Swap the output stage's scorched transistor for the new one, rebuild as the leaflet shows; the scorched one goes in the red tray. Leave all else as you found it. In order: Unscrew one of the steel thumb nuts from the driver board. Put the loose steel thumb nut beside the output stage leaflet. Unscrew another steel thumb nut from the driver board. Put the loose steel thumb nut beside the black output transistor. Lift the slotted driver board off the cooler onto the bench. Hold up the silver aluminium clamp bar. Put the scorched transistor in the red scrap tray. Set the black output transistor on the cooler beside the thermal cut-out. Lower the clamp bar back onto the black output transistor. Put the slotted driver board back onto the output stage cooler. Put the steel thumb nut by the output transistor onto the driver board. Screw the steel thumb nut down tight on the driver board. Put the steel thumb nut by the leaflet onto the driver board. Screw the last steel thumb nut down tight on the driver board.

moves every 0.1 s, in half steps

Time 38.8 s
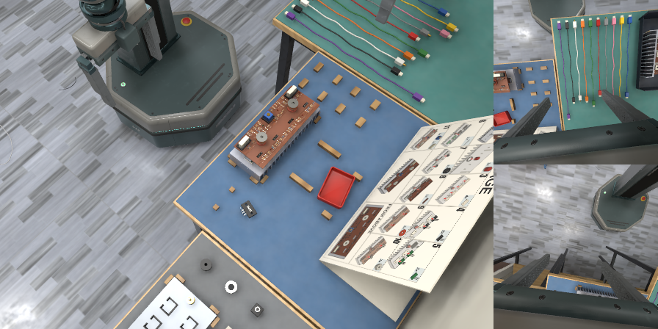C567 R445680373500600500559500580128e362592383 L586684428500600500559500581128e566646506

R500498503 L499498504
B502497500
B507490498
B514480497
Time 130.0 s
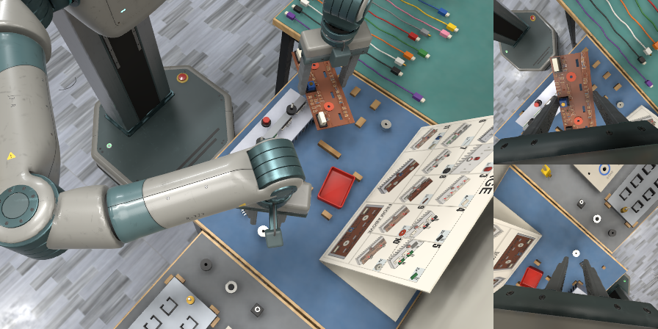C567 R511704306500600501401500514036e427642291 L545703384500600500597500525083e577648462

L541496532500464500500
L543498536500464500500
L545502537500464500500
L541504535500464500500
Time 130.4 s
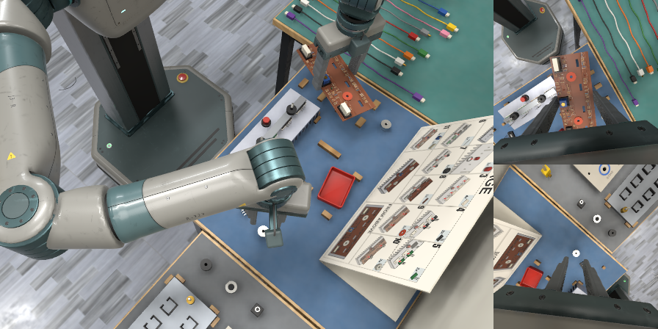C567 R511704306500600501401500514036e427642291 L553703390500600500589501546083e579647470

L535506529501464498500
L529508524501464498500
L523512519501464498500
L515514513500466500500
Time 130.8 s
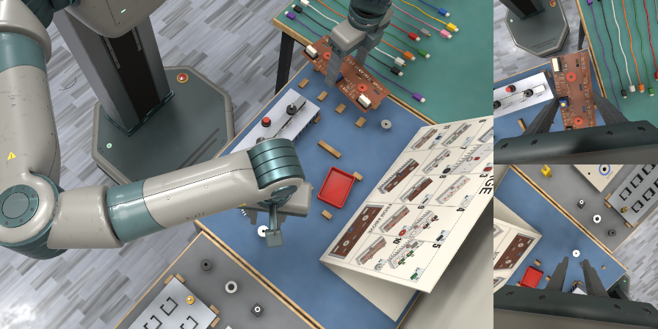C567 R511704306500600501401500514036e427642291 L559705395500600500576500565083e580649476

L509520508500468500500
L503536505500478500500
L500554503500488500500
L499570502
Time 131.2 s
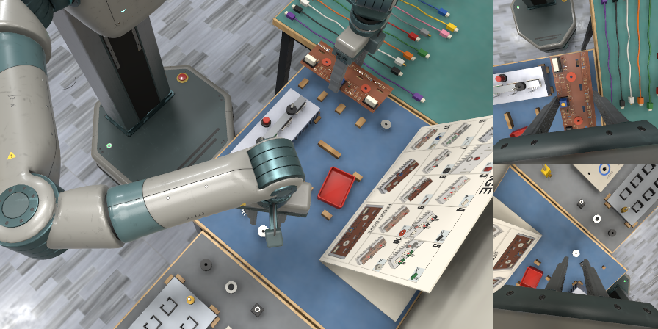C567 R511704306500600501401500514036e427642291 L560710396500600500566500575083e580652478

L499574502
L499570502e497534503
L497558503
L497542500
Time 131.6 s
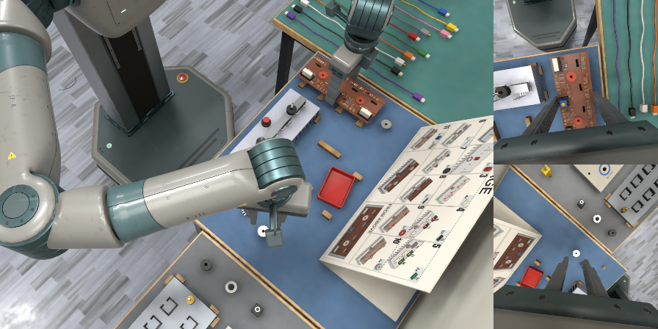C567 R511704306500600501401500514036e427642291 L560724396500600500565500576083e579658478

L497528500
L497516500
hold
hold
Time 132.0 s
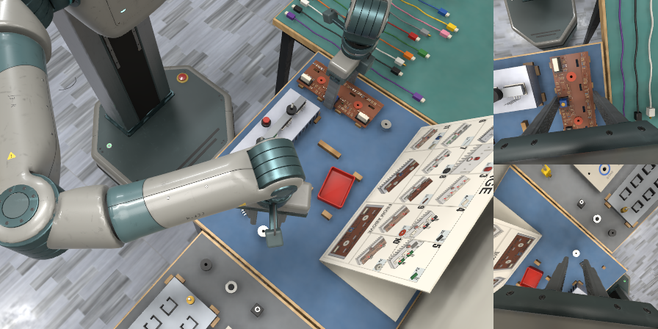C567 R511704306500600501401500514036e427642291 L560728396500600500565500576083e579661479

L499502502502500501516
hold
L499500502
L499498502500500500500
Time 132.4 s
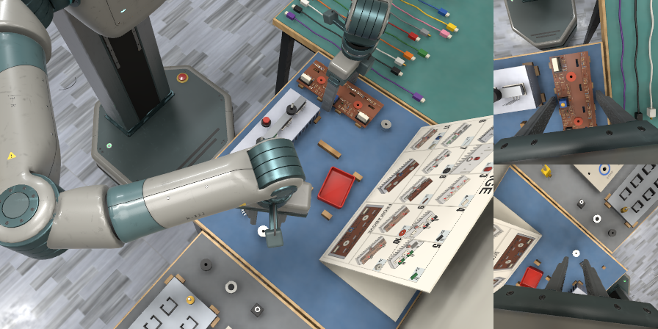C567 R511704306500600501401500514036e427642291 L560729396500600500565500576099e579661478

hold
hold
L499480502
L499462502
L499446502
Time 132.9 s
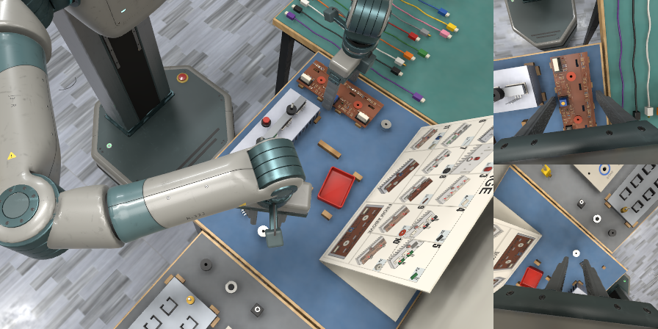C567 R511704306500600501401500514036e427642291 L560726396500600500565500576099e579660479

L497440500
L497438500
L497438500500504500500
L494446498500524500500
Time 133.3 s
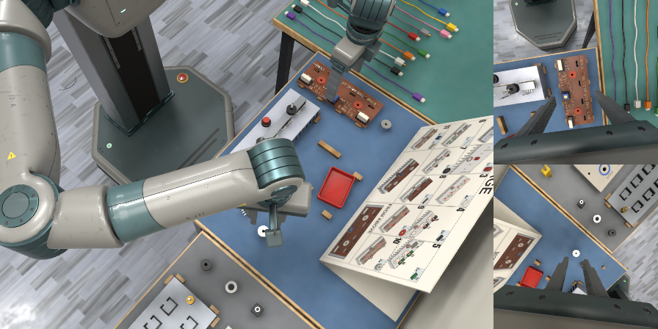C567 R511704306500600501401500514036e427642291 L560715396500600500565500576099e579654478

L486450491500548500500
L462456474500574500500e498474459
L438462456500590500496
L413474438500594500500
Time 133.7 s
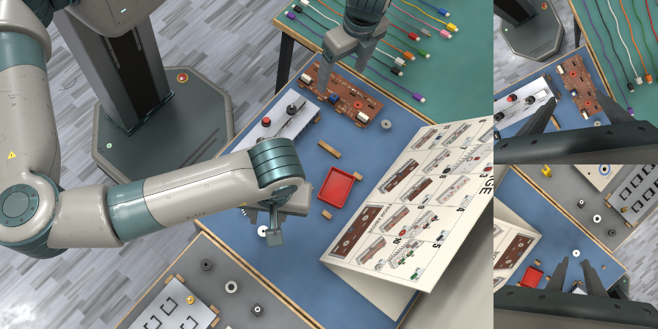C567 R511704307500600500401500514036e427642291 L555707392500600500589500545095e579650472

L398484428500592500485
L392492423500594500500
L391496422500598500485
L394498424500598500500
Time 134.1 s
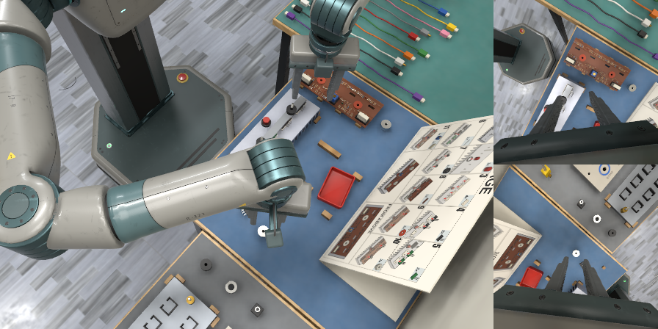C567 R511704306500600501401500514036e427642291 L536706378500600501599500487065e575649452

L400498430497594500460e459496396
L420498443497578500460
L442498460497556500486
L465498479499532502500
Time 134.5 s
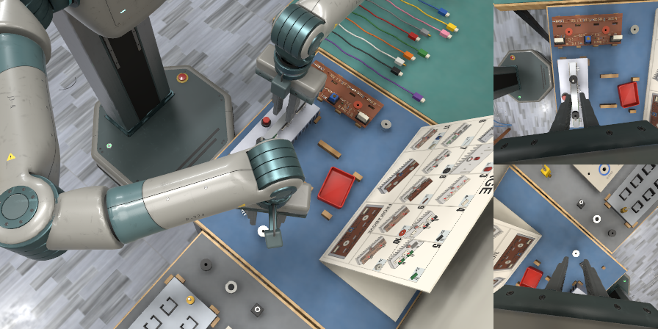C567 R511704306500600501401500514036e427642291 L521706367500600500580500441021e568648436

hold
L496498499
hold
hold
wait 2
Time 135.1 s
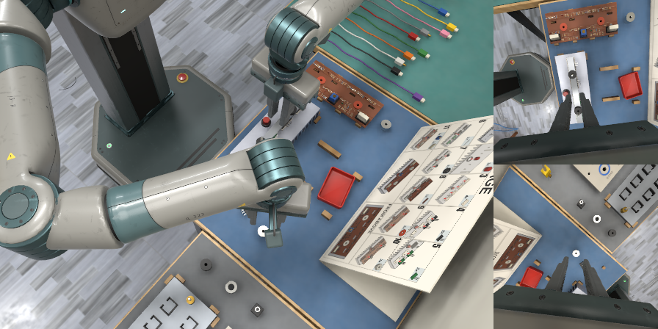C567 R511704306500600501401500514036e427642291 L519706365499600500577501436021e567648435

hold
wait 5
L499514502
L497532503500500497500
L497544503
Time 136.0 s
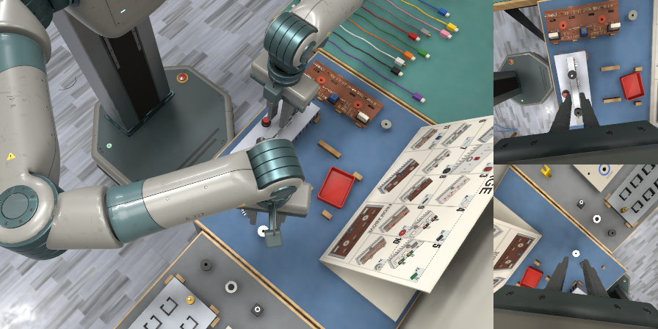C567 R511704306500600501401500514036e427642291 L519708365500600500577500436021e567650434

L499542504
L500534503
L500528503
L499520502
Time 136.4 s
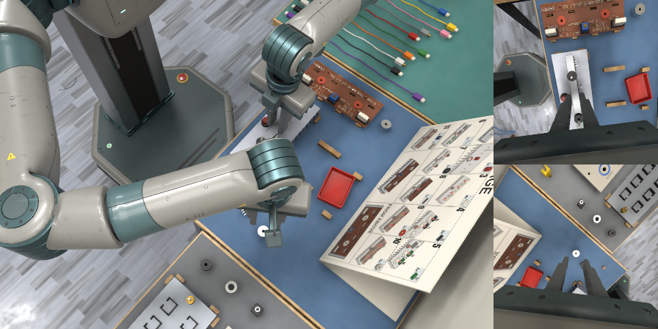C567 R511704306500600501401500514036e427642291 L519716365501600500577500436021e567654435

L499516502
L499510502
hold
hold
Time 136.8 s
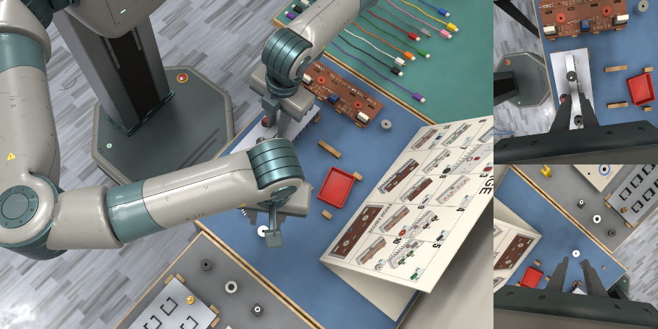C567 R511704306500600501401500514036e427642291 L519717365500600500577500436021e567656435

L500498503500500500494
hold
hold
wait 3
L499482502
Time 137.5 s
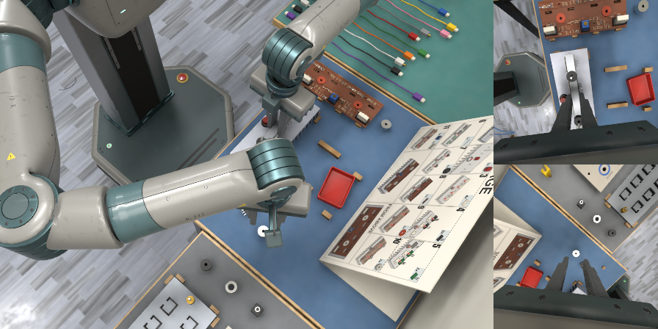C567 R511704306500600501401500514036e427642291 L519717365500600500577500436017e567656435

L499466502
L499452502
L499450502
L499456502
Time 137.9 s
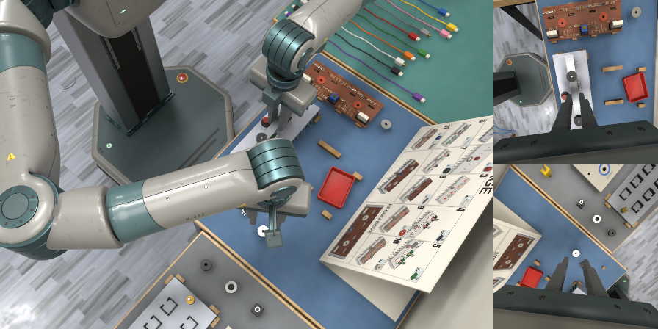C567 R511704306500600501401500514036e427642291 L519711365500600500577500436017e567652434

L499466504
L500476503
R499498507 L502480504
R505498528500506500500 L513476513
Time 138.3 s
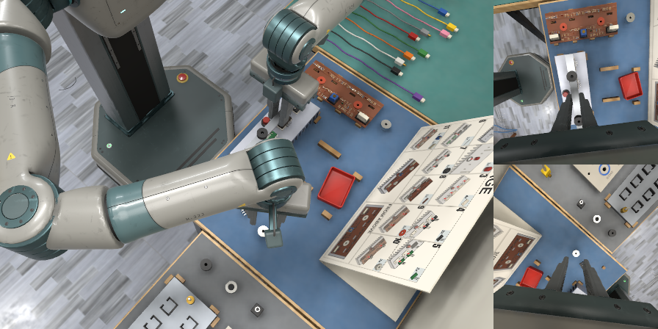C567 R511704306500600501401500514036e427642291 L519706365500600500577500436017e567649434

R511500556500512500500 L528470529
R518500593499522502500 L553472552
R525500623499530502500e562498523 L575480573
R528500641500534500500e574492530 L590490586
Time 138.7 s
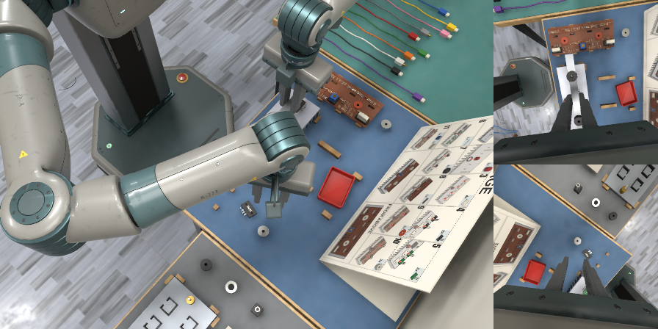C567 R514704320499600500403499526036e434642293 L527702373501600500577500436017e572647444

R528502648500536500500 L595496589
R528502648500536500500 L595498589e533502616
R526502647500538500500 L595496587
R527502645500536500500 L591498584
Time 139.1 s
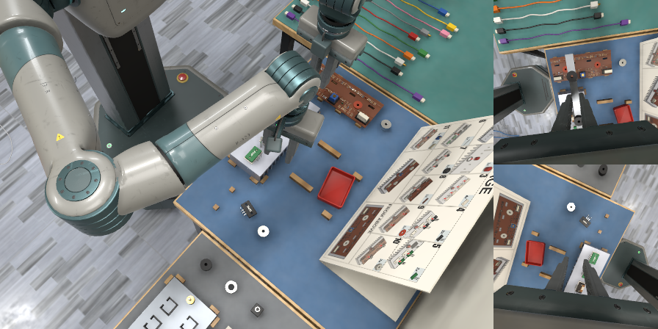C567 R519705343500600499410500544036e448640300 L542701387500600500577500436017e578647465

R524502640500534500505 L584498580
R519502615501528498500 L567502563
R513500584501522498500 L547506544
R507500545503512500497 L523504522
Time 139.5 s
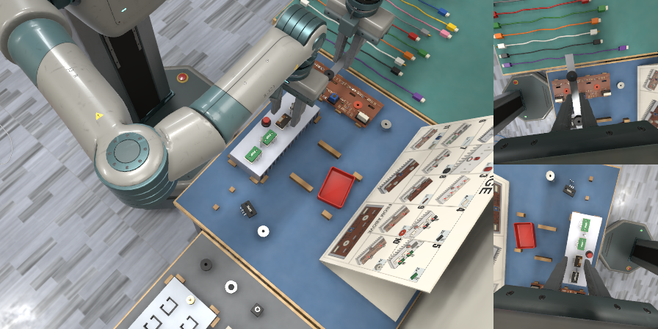C567 R523706368500600499422501562041e462640309 L558702401500600500577500436017e580648481

hold
R499498504
hold
hold
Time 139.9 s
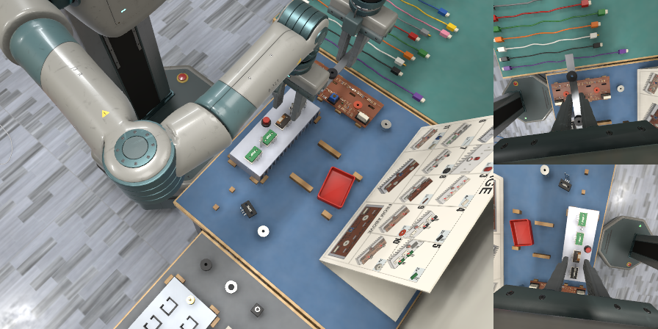C567 R524706370500600500423500564038e464641311 L559702401500600500577500436017e580648483

hold
hold
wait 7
R496498499 L496498499
R494498498 L494498498
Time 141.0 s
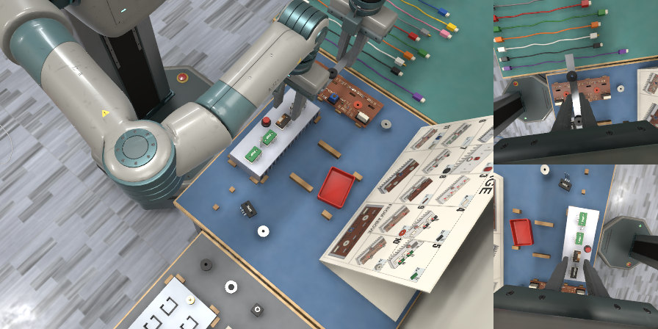C567 R524706370500600500423500564038e464641311 L559702402500600500577500436017e580648482

hold
hold
hold
hold
R500516500500502500500
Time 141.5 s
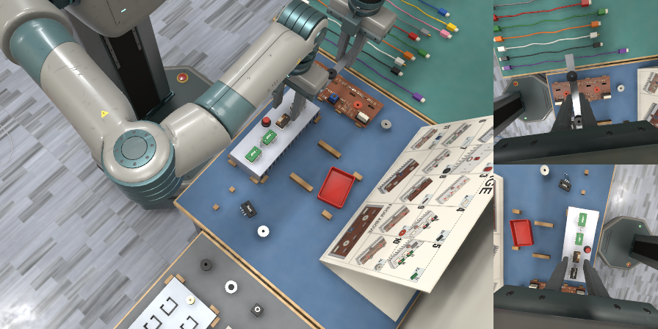C567 R524706370500600500423500564038e463641310 L559702401500600500577500436017e580648482

R500534500
R500550500
R498552499e501530498
R497548500e500524497
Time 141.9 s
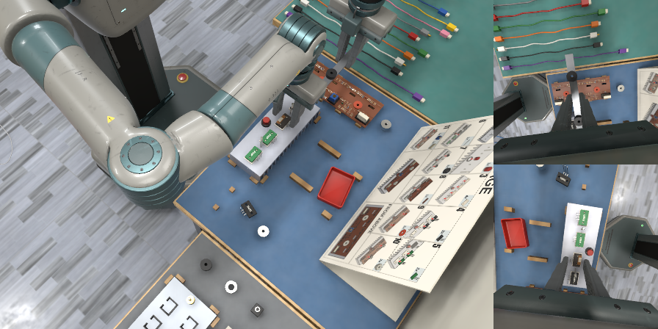C567 R524714370499600500423499564038e464645311 L559702401500600500577500436017e580648482

R497540500500500497500e497520497
R497528500e497518497
Re498512499
hold
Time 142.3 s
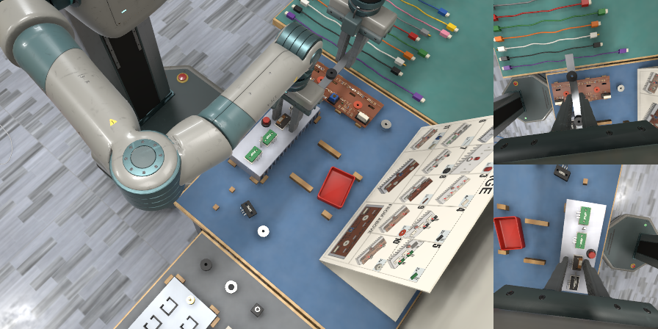C567 R524719370500600500423500564038e463648310 L559702401500600500577500436017e580648482

hold
hold
R497498500500500500496
hold
R497498500500500500496
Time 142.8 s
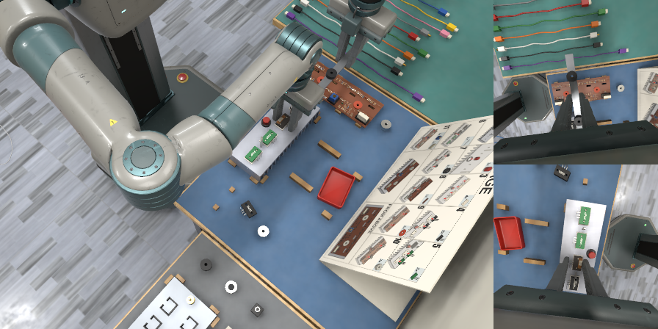C567 R524719370500600500423500564030e463648310 L559702401500600500577500436017e580648482

hold
R497498500500500500496
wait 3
R497498500500500500496
hold
hold
R497480500
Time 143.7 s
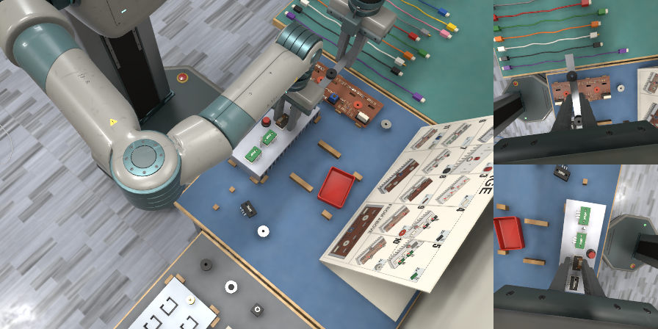C567 R524719370500600500423500564029e464648311 L559702401500600500577500436017e580648482

R497462500
R497446500
R497442500500502500500
R500442497500510500500
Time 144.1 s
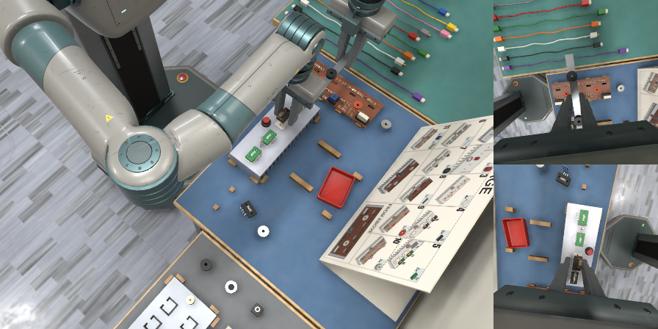C567 R524711370500600500424500565029e463643310 L559702401500600500577500436017e580648482

R504446493500520500500
R523452467500542500500
R544462438500562500500
R563476412500576500500
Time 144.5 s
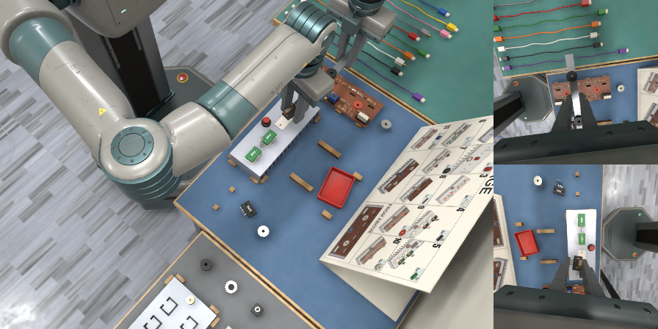C567 R528703365500600500440500580029e463639310 L559702401500600500577500436017e580648482

R573488397498578499500e506492505
R577498392498576499500e511496509
R577506392498576499500e518500515
R573524400497582497500
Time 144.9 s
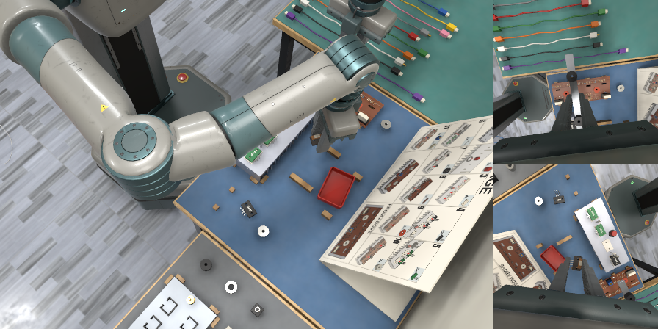C567 R542702346499600501484499599029e464638312 L559702401500600500577500436017e580648482

R567540407497590497500
R549556432497590497500
R529566456497580497500
R511564481497552497500
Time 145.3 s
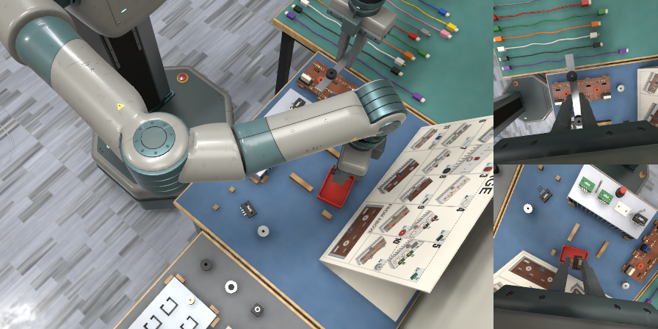C567 R552711333499600500537500593029e469643315 L559702401500600500577500436017e580648482

R502552494
R497530500
R497512500
hold
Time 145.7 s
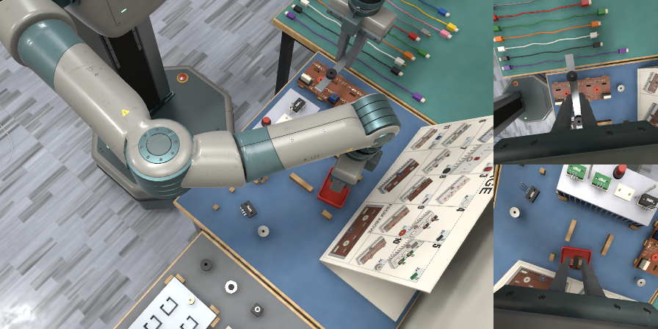C567 R552718332500600499547501588029e469647315 L559702401500600500577500436017e580648482

hold
hold
R498514499
R498528499
R498540499e503520505
